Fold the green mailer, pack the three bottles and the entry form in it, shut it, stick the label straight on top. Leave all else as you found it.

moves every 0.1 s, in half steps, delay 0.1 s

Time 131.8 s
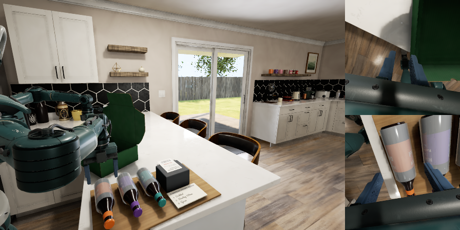C511 R430586387500600501588500547082e445529312 L360575502503600499561497421028e284514496

L418438511499550498500
L418438511497552497500
L418438511497552495500
L423440510499548496500
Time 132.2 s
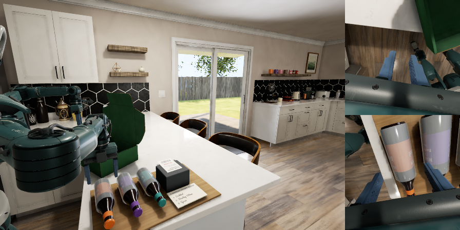C511 R430586387500600500588500547082e445529312 L342562504506600497529495404028e265512493

L451462505501530498500
hold
L499500502
hold
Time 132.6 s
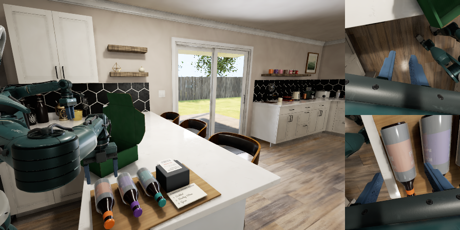C511 R430586387500600500588500547082e445529312 L331553504508600495506495400028e256512490

R500504500
R499528498
R500556494
R498570491
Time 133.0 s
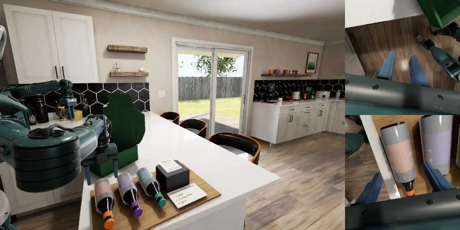C511 R430588387500600501588500547082e445529312 L331554505507600495506495400028e256512490

R500570494
R499570498
R500566500
R500542500
